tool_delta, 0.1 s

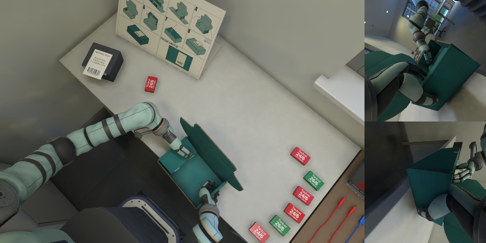R 129 1039 54, 62 71 33, -56 11 82, 5, tips 13 32 102, 18 49 104, 3 50 104. L 6 1009 202, 41 91 -6, -62 33 72, 53, tips 13 -9 104, 18 -75 105, 3 -73 105. Base. Camera 1058, 1 96 29, 100 -1 0

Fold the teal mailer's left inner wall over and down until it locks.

R505500506502496500495t502516493i499488495m500495497 L501505507489500503489t500494500i500507500m500504500
